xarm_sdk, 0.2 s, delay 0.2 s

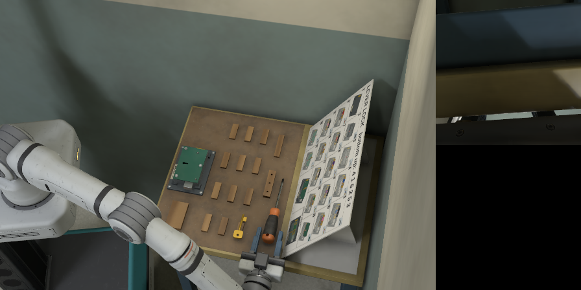R 698 -189 17, 30 95 -5, -95 30 -1, 46. Base. Camera 645 -918 1544, -4 56 -83, 100 -6 -8
arm.set_servo_cartesian([698.3, -188.8, 16.9, -169.0, 87.0, -96.7])
arm.set_gripper_position(355)
base.move(0.0, 0.0, 0.0)

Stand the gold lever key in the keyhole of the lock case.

arm.set_servo_cartesian([688.7, -219.3, 25.0, -169.3, 87.0, -97.0])
